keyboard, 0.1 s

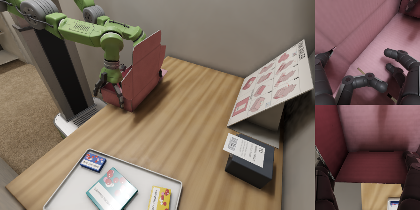R -196 479 557, -14 98 -16, 89 5 -46, 126, tips 18 -74 147, 18 76 146, -18 72 147, -18 -74 146. L -37 481 715, 26 61 -75, -97 17 -19, 89, tips 18 37 140, 18 -67 145, -18 22 98, -18 48 146. Base. Camera 1318, 2 68 73, 100 -3 0

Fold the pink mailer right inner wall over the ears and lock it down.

R> a1 s2 k2 j1 L> x15
